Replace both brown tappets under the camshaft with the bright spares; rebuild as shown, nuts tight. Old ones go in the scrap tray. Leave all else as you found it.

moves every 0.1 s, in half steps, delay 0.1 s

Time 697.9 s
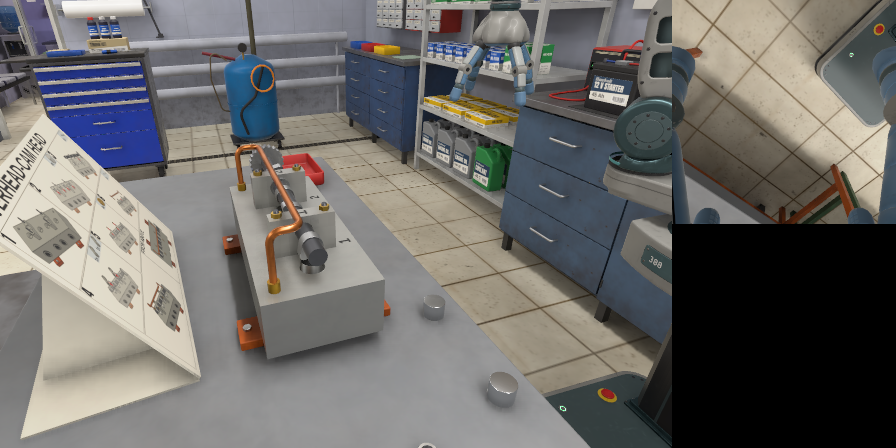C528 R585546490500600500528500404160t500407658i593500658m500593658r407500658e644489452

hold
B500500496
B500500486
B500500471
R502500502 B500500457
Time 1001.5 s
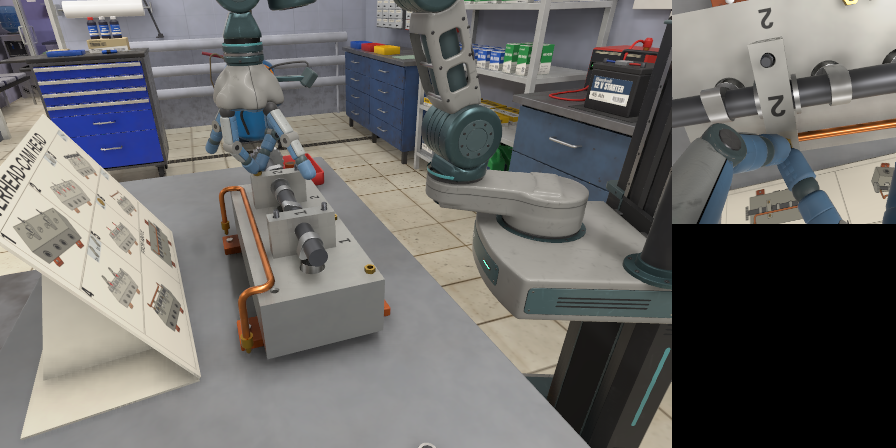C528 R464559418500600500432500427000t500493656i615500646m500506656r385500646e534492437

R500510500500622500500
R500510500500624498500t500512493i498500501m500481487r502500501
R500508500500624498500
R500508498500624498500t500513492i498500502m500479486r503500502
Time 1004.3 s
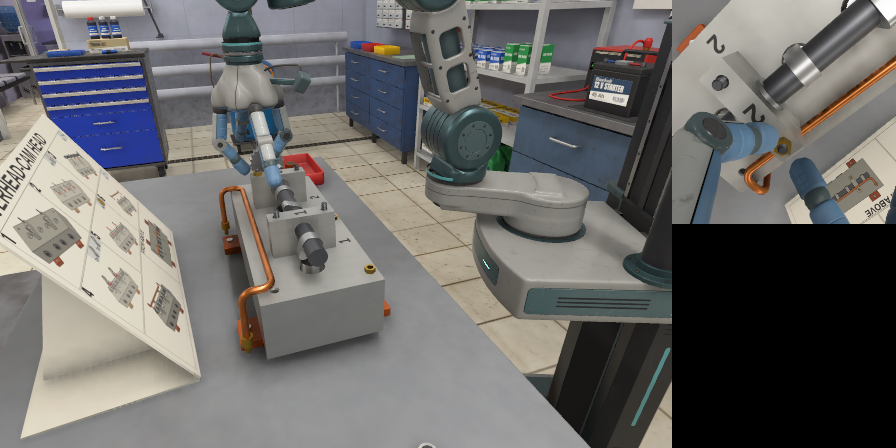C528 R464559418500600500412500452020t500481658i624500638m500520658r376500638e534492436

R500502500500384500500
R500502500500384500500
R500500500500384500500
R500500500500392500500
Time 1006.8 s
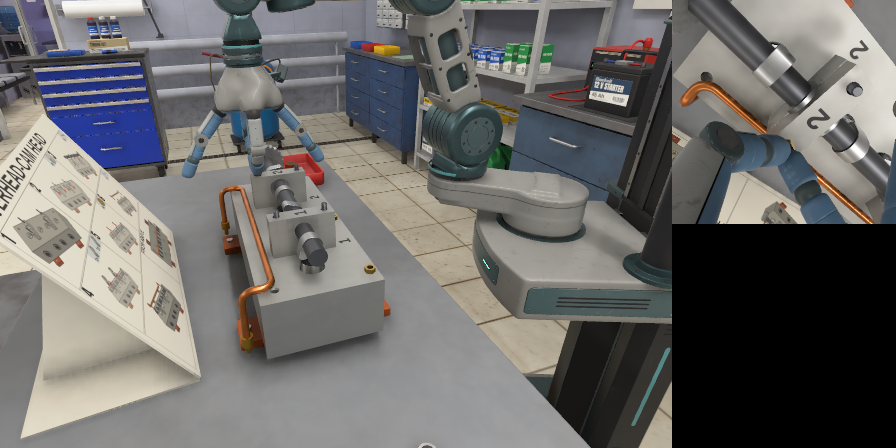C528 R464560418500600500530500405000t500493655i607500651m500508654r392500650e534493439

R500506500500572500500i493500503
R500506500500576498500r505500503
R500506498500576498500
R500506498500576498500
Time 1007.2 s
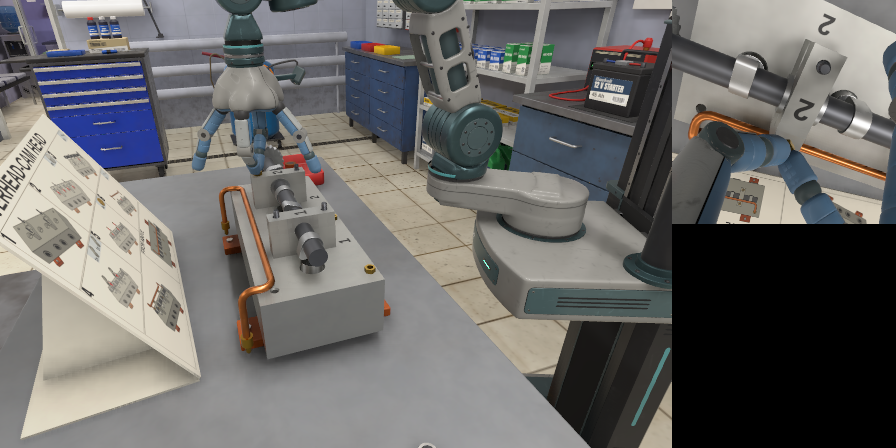C528 R464560418499600500484500401000t500493655i599500655m500508654r400500654e534493438

R502506500500576498500
R502506498500570498500
R502508498500546500500
hold
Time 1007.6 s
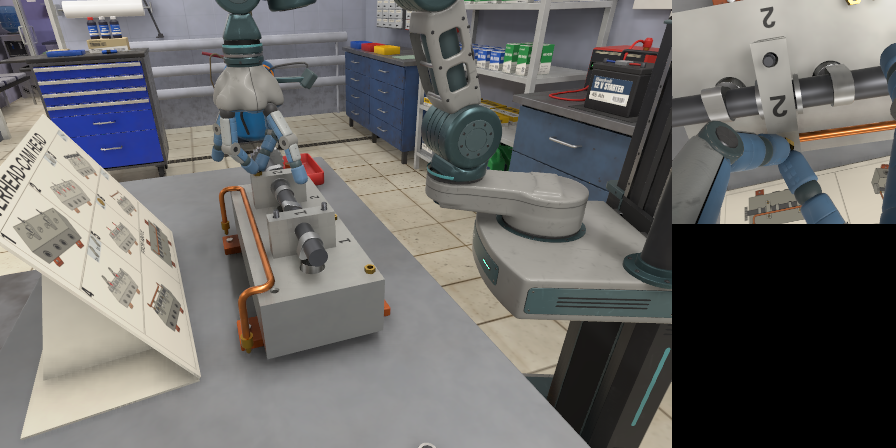C528 R464560418500600500437500423000t500492655i598500655m500508654r401500655e534492437

hold
R500508498500500498500
hold
hold
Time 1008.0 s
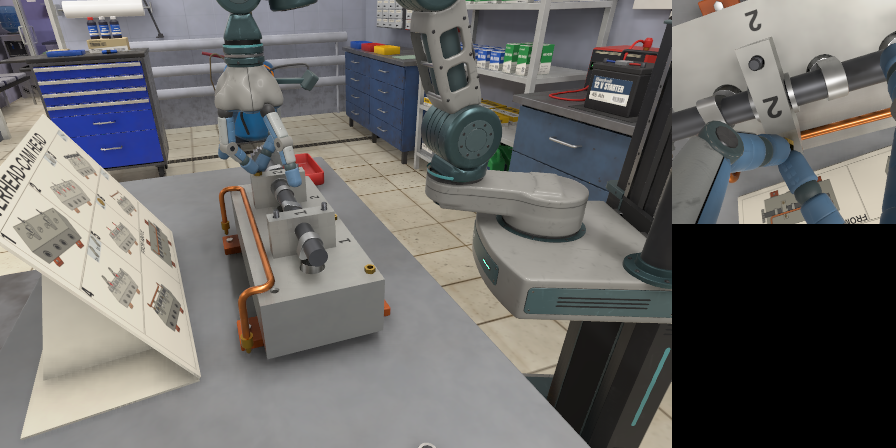C528 R464560419499600500431499428000t500493654i598500655m500508654r401500655e535492436

R500508498500530500500
R500508498500558500500
R502506498500570498500
R500506498500566498500e498500500
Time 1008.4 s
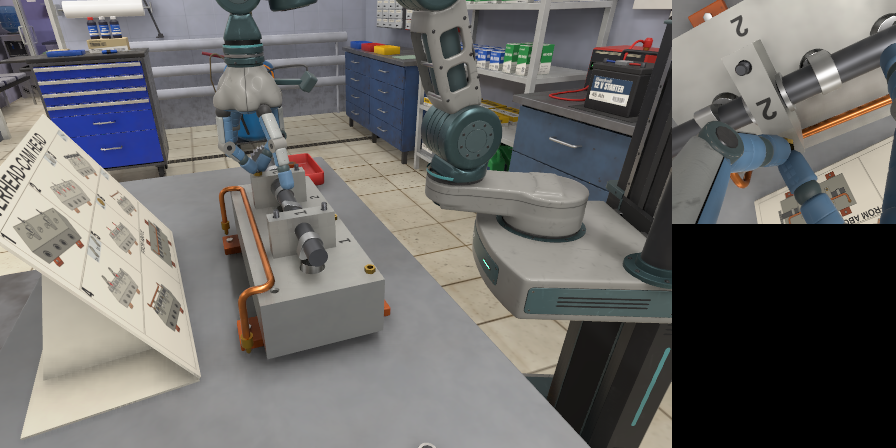C528 R464560419499600500417500444000t500493654i598500655m500507654r401500655e535492436

R500508498500544500500
hold
hold
R500508498500502498500
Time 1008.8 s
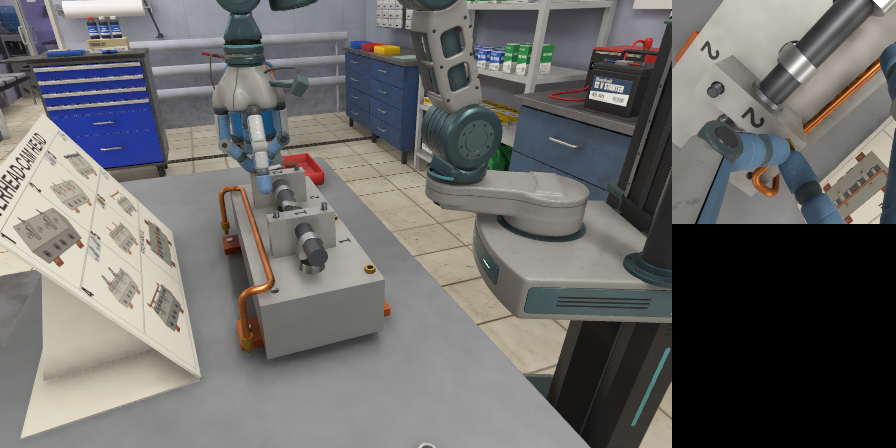C528 R465560419499600500404499471000t500492654i598500655m500508654r401500655e535492436

hold
hold
R500508498500526500500
R500508498500550500500
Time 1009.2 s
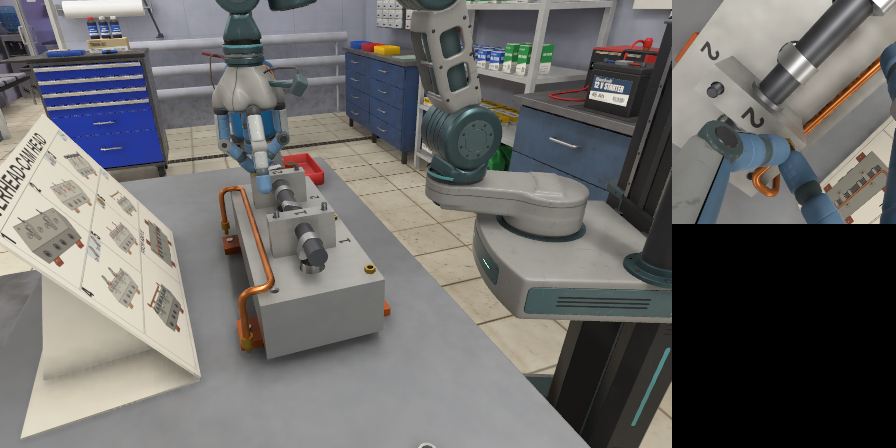C528 R465560419500600500404500472000t500492654i598500655m500508654r401500655e535492436

R500508498500562500500
R498508498500558500500
R498508498500538498500
hold
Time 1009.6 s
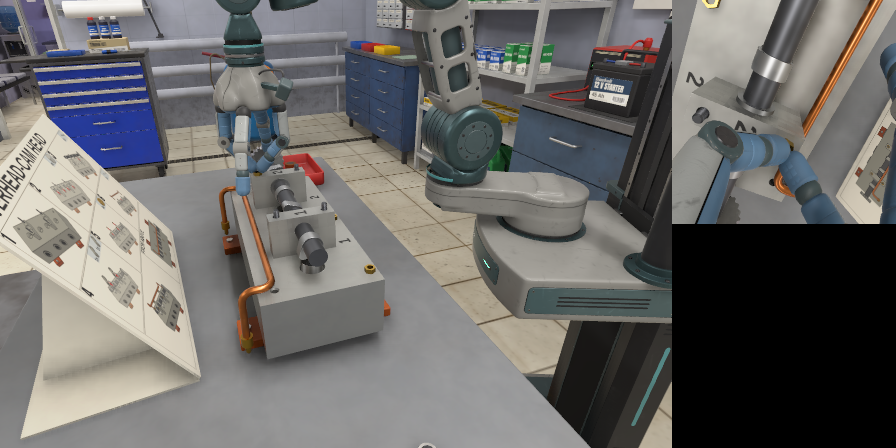C528 R465560418499600500400499509000t500492654i598500655m500508654r401500655e535491434

hold
hold
R498500500
hold
hold
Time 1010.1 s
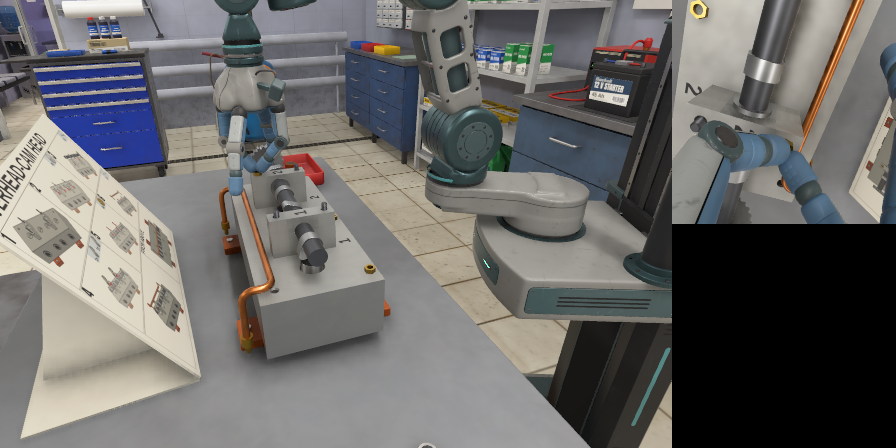C528 R465560418500600500401500515000t500492654i598500655m500508654r401500655e535492434

hold
R500500500
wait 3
Rt500526480m500463465r501500500
Rt500517488i507500497m500473478r493500496
Rt500500498i519500489m500494495r485500491
Rt500489503i519500488m500510503r480500487
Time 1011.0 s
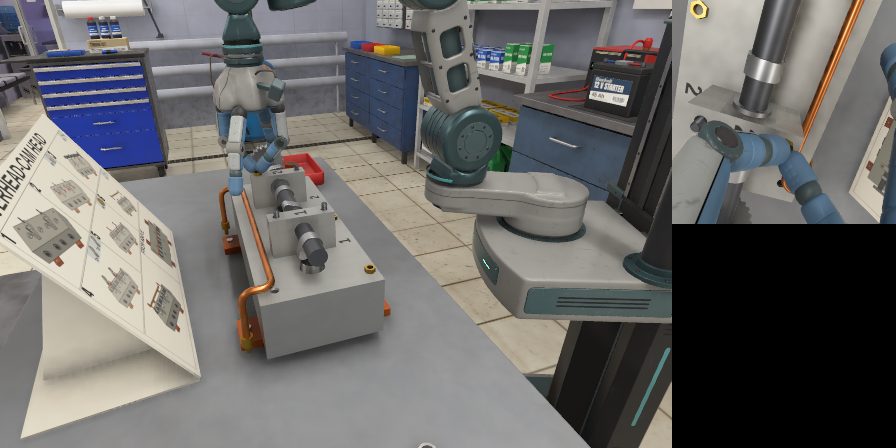C528 R465560418500600500401500515000t500492654i599500655m500508654r401500655e535492434

Rt500487504i514500490m500513504r482500487
Rt500487504i511500492m500515505r487500490
Rt500496501i506500495m500507502r492500494
Ri505500496m500502500r497500498
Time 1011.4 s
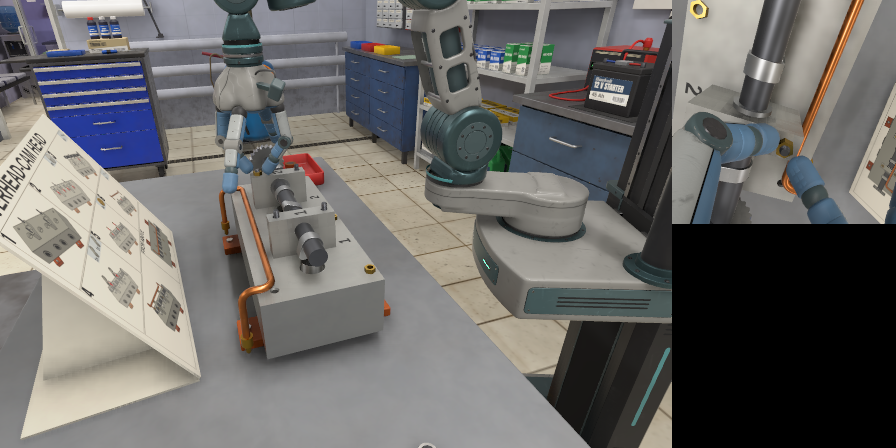C528 R465560418500600500401500516019t500480658i618500643m500518657r380500641e535492434

Ri503500497m500499500r499500499
Rt500501500
Rm500499500
hold
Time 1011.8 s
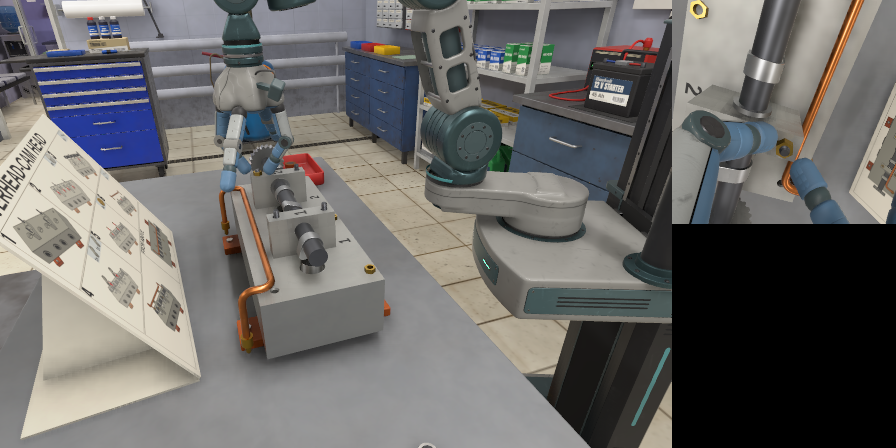C528 R465560418500600500401500516021t500480658i624500638m500520658r376500638e535492434

hold
R504486498500498500500
R508472496500496500500
R516476493500492502500
R528490492500488500500
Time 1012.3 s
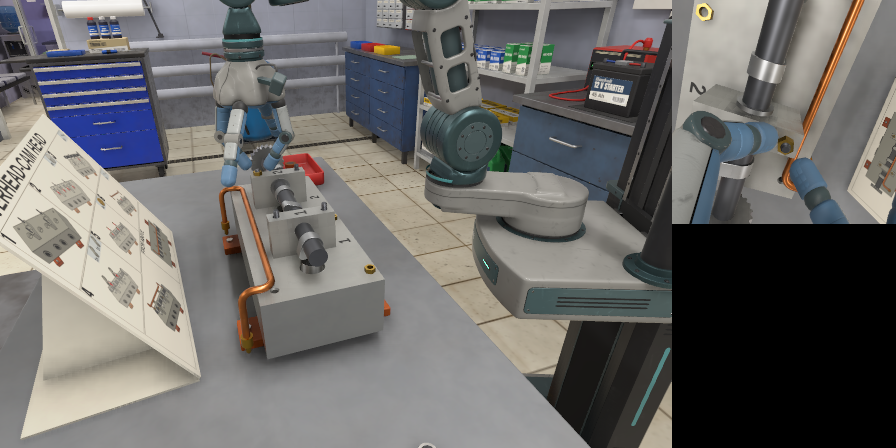C528 R465557418500600500401500514020t500480658i624500638m500520658r376500638e536491434

R541496488500482500500
R555498483500476500500
R573500476500468500500
R585500473500464498500
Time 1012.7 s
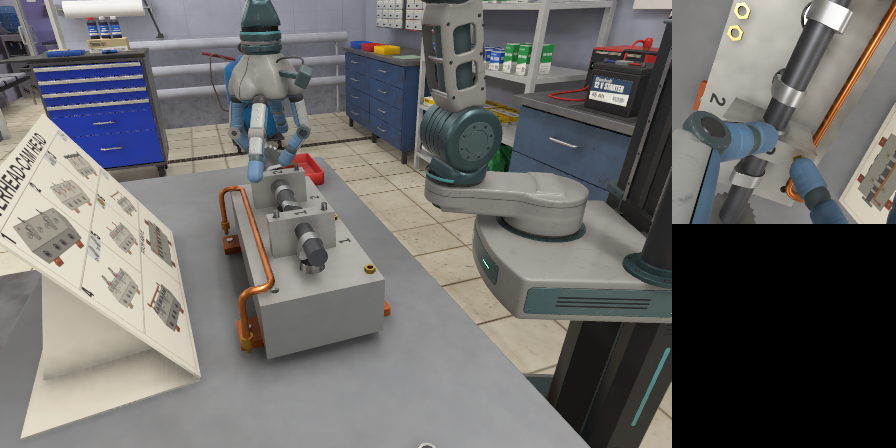C528 R474555415499600500400499501020t500480658i624500638m500520658r376500638e543489435

R579500475500466498500
R563500478500472498500
R545502483500480498500
R531506488500486498500
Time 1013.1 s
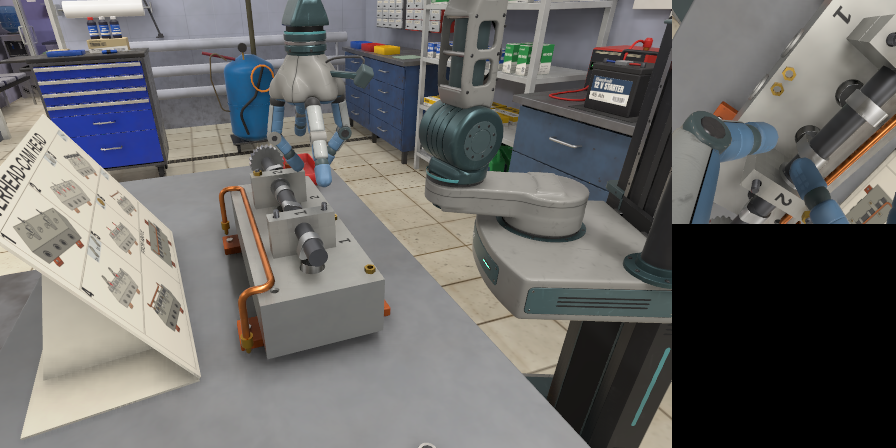C528 R489556410499600500403499478020t500480658i624500638m500520658r376500638e556488439

R520518493500490498500
R512526497500494498500
R504520500
hold
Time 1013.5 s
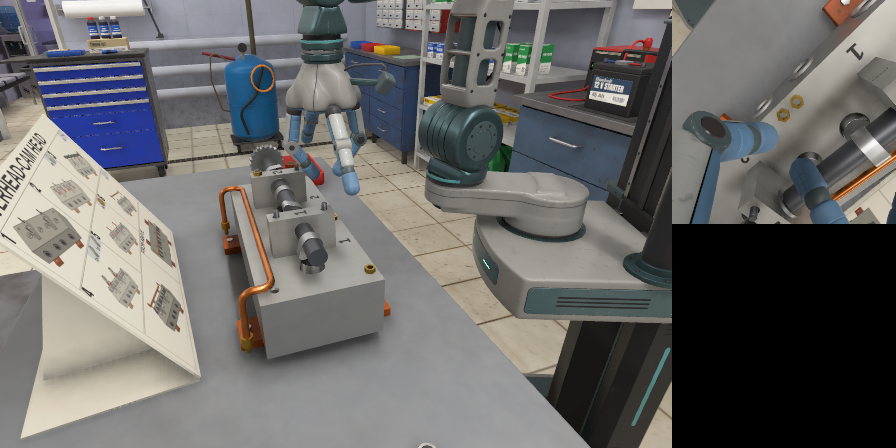C528 R494559408500600501405500470020t500480658i624500638m500520658r376500638e559489440

R500502500
hold
hold
R500522500
R500544500
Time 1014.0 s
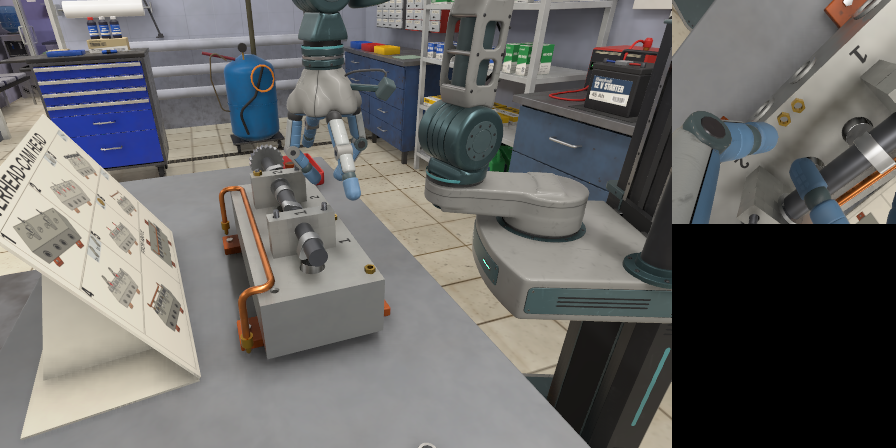C528 R495560408500600500405500470020t500480658i624500638m500520658r376500638e559489440

R500552500
R500548500
R502538500
R500526500
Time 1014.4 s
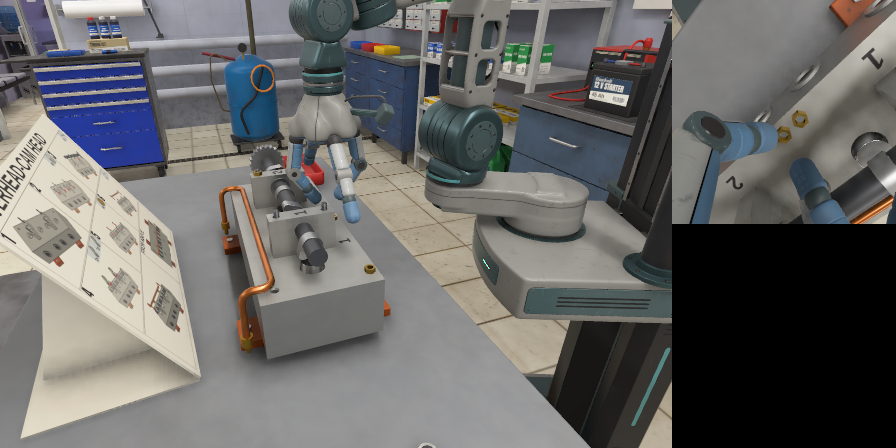C528 R495570408500600501405500470020t500480658i624500638m500520658r376500638e557488440

R500512500
R500504500
hold
Rt500505500m500495500
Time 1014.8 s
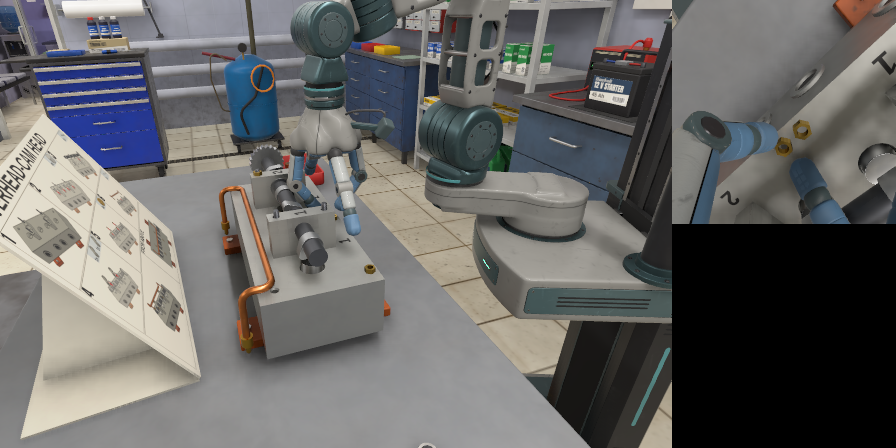C528 R495574408500600500405500470020t500480658i624500638m500520658r376500638e556488440

hold
Rt500505500m500495500
Rt500506500m500494500
Rt500505500m500495500
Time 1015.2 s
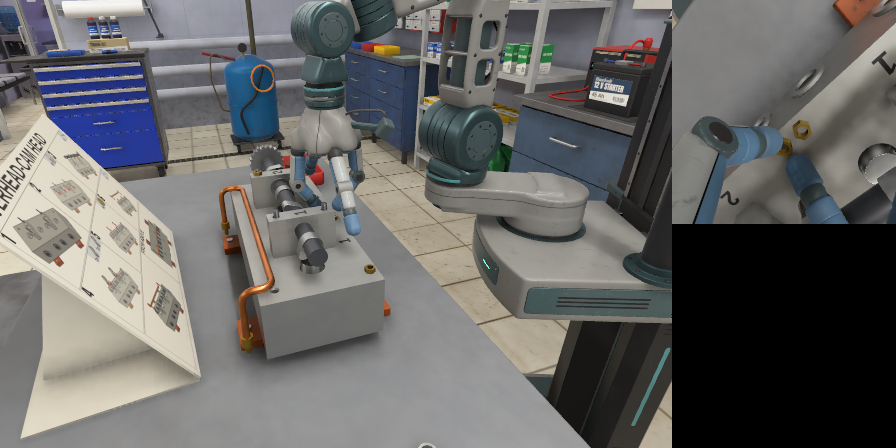C528 R495574408500600500405500470010t500486658i624500638m500515658r376500638e556488440

Rt500506500m500494500
Rt500506500m500494500
Rt500502499m500498499
Rt500514492i498500502m500479487r503500503
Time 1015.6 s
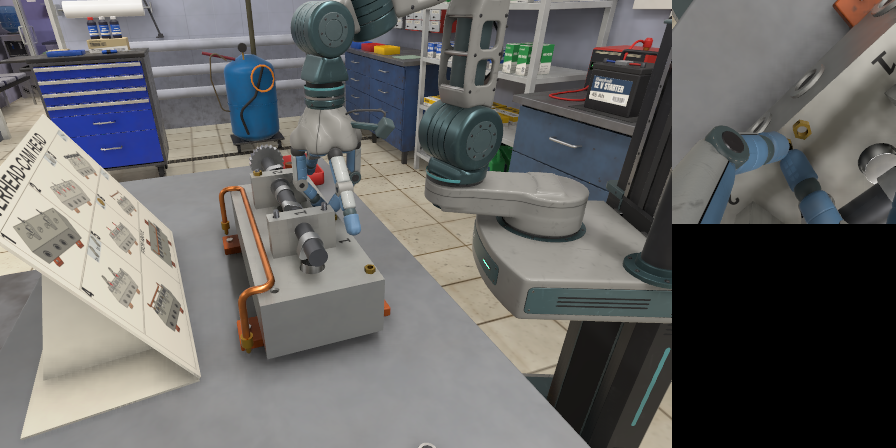C528 R495573408500600500405500470000t500492658i624500638m500509658r376500638e556488440

Rt500526482i496500504m500462470r505500504
Rt500533474i493500506m500454456r507500506
Ri493500505m500455457r507500505
Ri493500505r507500505
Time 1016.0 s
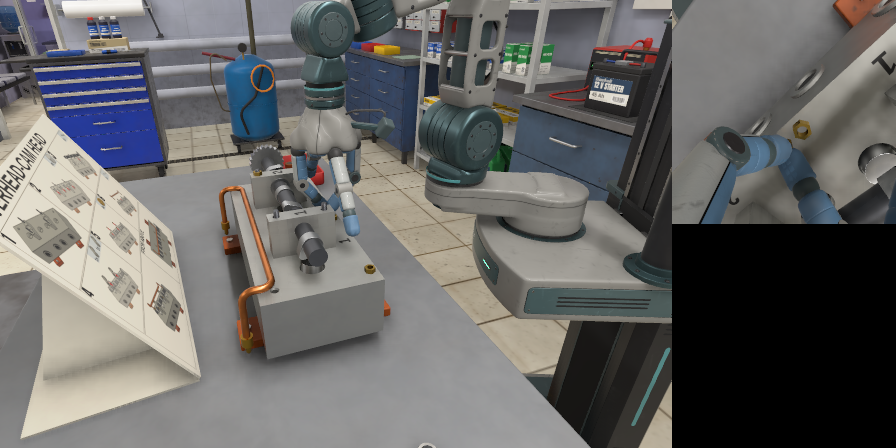C528 R495573408500600500405500470000t500494657i619500642m500507657r382500643e556488440

Ri493500505r507500505
Ri493500505r507500505
Ri493500505r507500505
R500488500i493500505r507500504
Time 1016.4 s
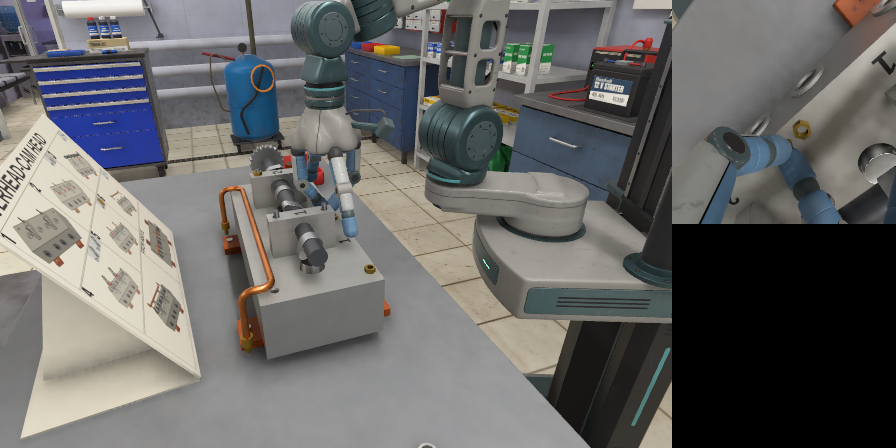C528 R495573408500600500405500470000t500494657i611500648m500507657r390500649e556488440

R500466500i493500504r507500504
R500444500t500531475i492500504r508500504
R500428500i492500504
R498430502500482500500i494500503r506500503
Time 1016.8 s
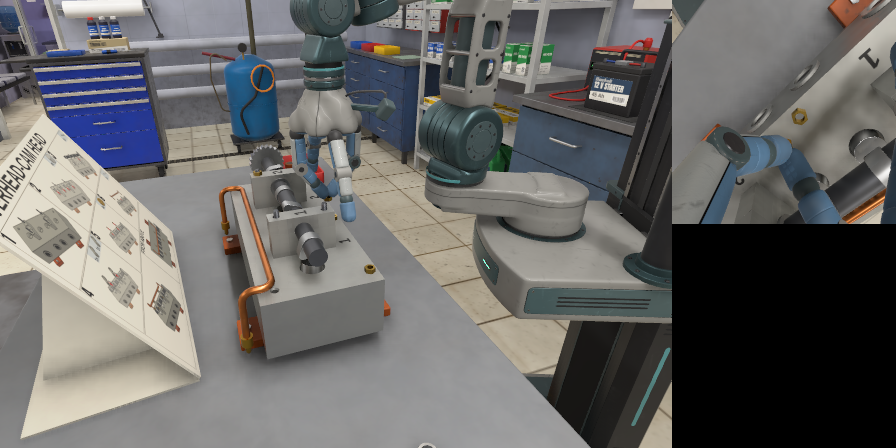C528 R495565408500600500405500470000t500494656i602500653m500507657r398500653e558488440

R496446502500454500500
R492466508500424500500
R485482517500402500500
R479492523502390500500
